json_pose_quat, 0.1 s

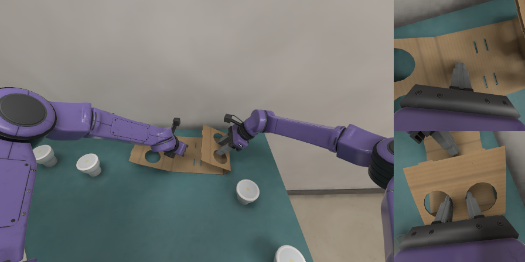R 578 -88 53, 4 62 -79, 100 -5 0, 34. L 588 74 24, 45 -23 -86, -46 -89 0, 0. Base. Camera 129 1 640, 68 1 -73, 2 -100 0
{"right": {"position": [0.578, -0.088, 0.053], "rotation": [0.224, -0.686, -0.650, -0.238], "gripper": 0.034}, "left": {"position": [0.588, 0.074, 0.024], "rotation": [0.062, 0.938, -0.229, 0.253], "gripper": 0.000}, "base": [0.000, 0.000, 0.000]}

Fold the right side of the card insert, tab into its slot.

{"right": {"position": [0.578, -0.088, 0.054], "rotation": [0.243, -0.680, -0.643, -0.255], "gripper": 0.025}, "left": {"position": [0.572, 0.065, 0.067], "rotation": [0.059, 0.947, -0.169, 0.267]}}
